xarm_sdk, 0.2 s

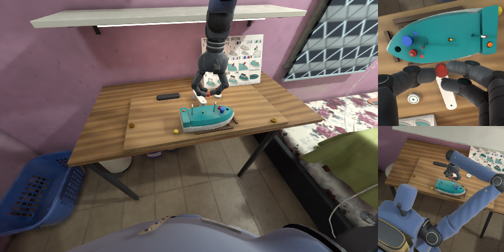R 620 -62 153, -1 2 -100, -1 100 2, 10, tips 0 -18 158, 15 17 161, -15 11 158. Base. Head 3 48. Camera 134 0 479, 67 3 -75, 5 -100 0
arm.set_servo_cartesian([620.0, -61.9, 152.8, 178.7, -0.8, -179.2])
arm.set_gripper_position(54)
arm.move_thumb(0.0, -18.3, 158.4)
arm.move_index(15.2, 17.1, 160.5)
arm.move_middle(-15.2, 10.8, 158.2)
base.move(0.0, 0.0, 0.0)
head.move(2.6, 47.9)

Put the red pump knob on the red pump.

arm.set_servo_cartesian([613.9, -109.0, 161.4, 179.2, -1.8, -190.2])
arm.set_gripper_position(0)
arm.move_thumb(0.0, -14.9, 156.3)
arm.move_index(15.2, 10.1, 157.5)
arm.move_middle(-15.2, 10.7, 158.3)
